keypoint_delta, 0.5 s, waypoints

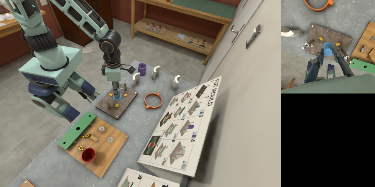R -95 542 432, -1 100 -1, 7 0 -100, 34. Base. Camera 1482, 5 79 61, 100 -6 0

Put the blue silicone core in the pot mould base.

R500518500501500495500500506 B500500500
